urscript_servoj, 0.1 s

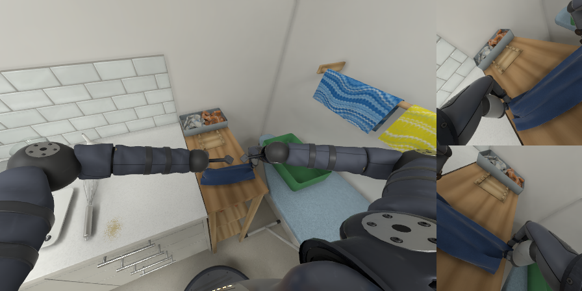R joints 46 73 -71 122 31 -61 71, 473 -317 951, 0 0 -100, 99 -14 0, 0, tips 15 36 125, 17 49 125, 6 45 63, -10 43 56, -22 42 51. L joints 87 1 -114 90 46 -61 93, 517 -110 952, 0 0 -100, -96 28 0, 0, tips 4 -52 119, 19 -37 120, 6 -46 63, -10 -43 56, -22 -42 51. Torso joints 798. Base. Head -20 46. Camera 126 -28 1511, 66 -24 -72, -34 -94 0
servoj([0.7982, 1.2668, -1.2322, 2.1279, 0.5406, -1.0610, 1.2452]) # right
rq_move(255) # right
set_thumb([0.015, 0.036, 0.125]) # right
set_index([0.017, 0.049, 0.125]) # right
set_middle([0.006, 0.045, 0.063]) # right
set_ring([-0.010, 0.043, 0.056]) # right
set_little([-0.022, 0.042, 0.051]) # right
servoj([1.5266, 0.0257, -1.9953, 1.5713, 0.8025, -1.0664, 1.6203]) # left
rq_move(255) # left
set_thumb([0.004, -0.052, 0.119]) # left
set_index([0.019, -0.037, 0.120]) # left
set_middle([0.006, -0.046, 0.063]) # left
set_ring([-0.010, -0.043, 0.056]) # left
set_little([-0.022, -0.042, 0.051]) # left
set_torso([0.798])
set_base([0.000, 0.000, 0.0000])
set_head([-0.3503, 0.7975])

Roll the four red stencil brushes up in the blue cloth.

servoj([0.8101, 1.2653, -1.2280, 2.1210, 0.5624, -1.0535, 1.2152]) # right
set_thumb([0.019, 0.072, 0.107]) # right
set_index([0.024, 0.016, 0.104]) # right
set_ring([-0.011, 0.043, 0.056]) # right
set_little([-0.021, 0.041, 0.051]) # right
servoj([1.5332, 0.0266, -1.9870, 1.5764, 0.8116, -1.0841, 1.6284]) # left
set_thumb([0.018, -0.076, 0.107]) # left
set_index([0.023, -0.017, 0.106]) # left
set_middle([0.006, -0.044, 0.063]) # left
set_ring([-0.010, -0.043, 0.055]) # left
set_little([-0.021, -0.042, 0.051]) # left
set_base([0.000, 0.000, 0.0002])
